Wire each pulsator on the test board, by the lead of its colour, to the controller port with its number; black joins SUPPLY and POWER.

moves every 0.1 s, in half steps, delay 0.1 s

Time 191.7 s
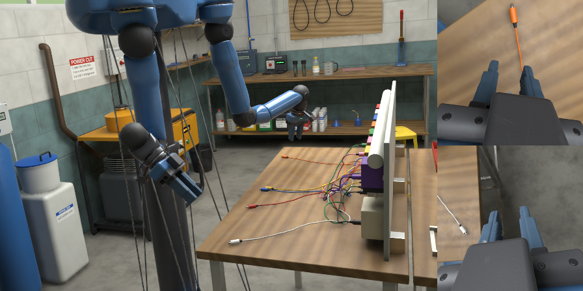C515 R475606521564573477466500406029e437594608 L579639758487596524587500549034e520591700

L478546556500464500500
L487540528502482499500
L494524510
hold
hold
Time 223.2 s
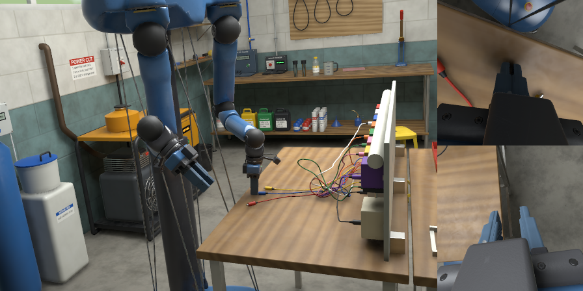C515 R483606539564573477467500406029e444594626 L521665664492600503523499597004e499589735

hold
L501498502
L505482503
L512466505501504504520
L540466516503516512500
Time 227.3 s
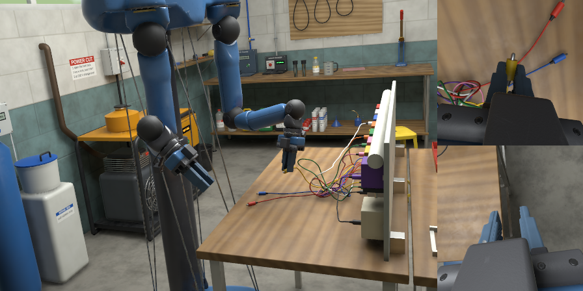C515 R483606539564573477466500406029e444594626 L554636640480596481429499571014e509594708

L535472437500434500500
L535472439500434500500
L535474439499436498500
L535474437498436499500
L535474437498434501500
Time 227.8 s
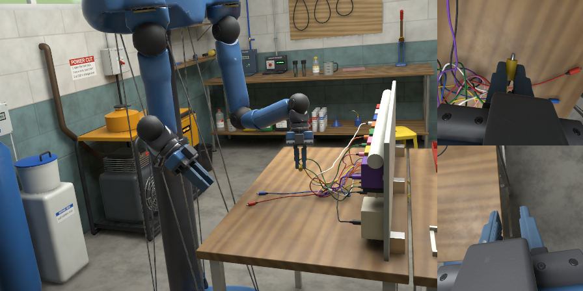C515 R483606539564573477466500406029e444594626 L564629623495596473401500517014e516593699

L535476439500434500500
L536476441500436500500
L536476441500436500500
L537478438500434500500
L538478440500434500500
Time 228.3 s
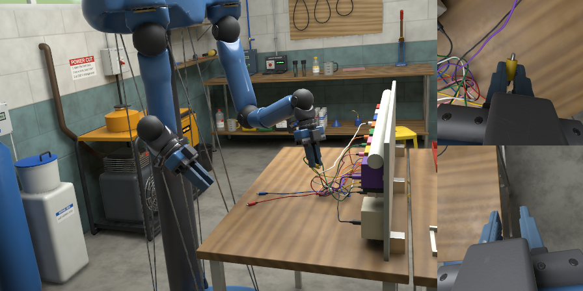C515 R483606539564573477466500406029e444594626 L574622606512596475410500456014e524590686

L540480441498436501500
L541482443498436499500
L546486448499438498500
L549490451500444500500
L546496465500464500500
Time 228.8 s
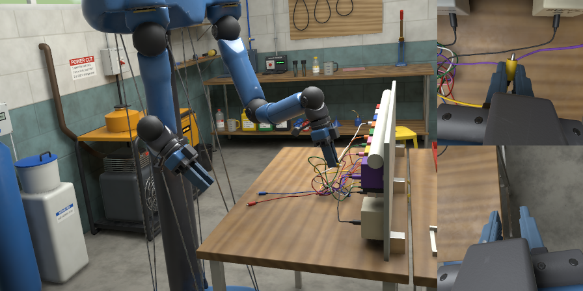C515 R483606539564573477466500406029e444594626 L586618590524596486451500413014e532582668

L539502477500484500500
L524504489
hold
hold
hold
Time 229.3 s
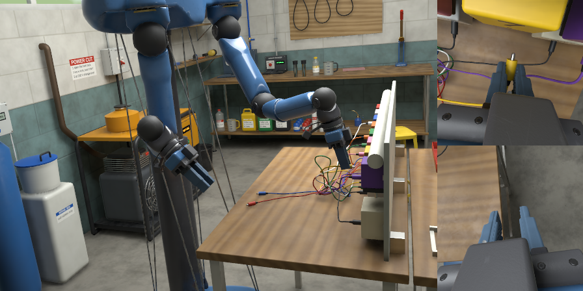C515 R483606539564573477467500406029e444594626 L593618586525596489462500408014e537575660

hold
hold
L516498504
L531494506
L534494501
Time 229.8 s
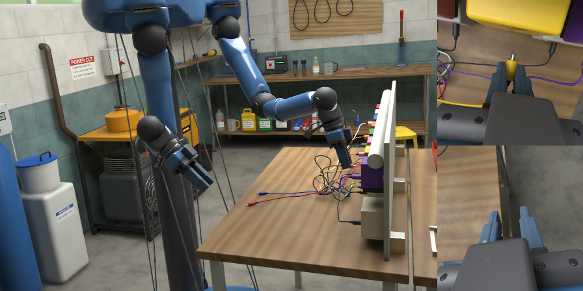C515 R483606539564573477467500406029e444594626 L595618586525596489461500408014e538575660

L526498495
L521500492
L518500491
L518498491
L520498490498500499500
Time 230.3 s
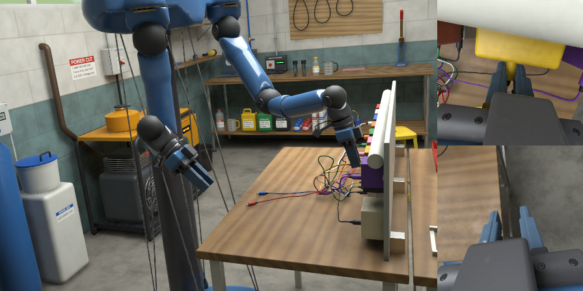C515 R483606539564573477467500406029e444594626 L601618585525596490462500408014e542571657

L527498486
L531498485
L527498486
L522498490
L511498493
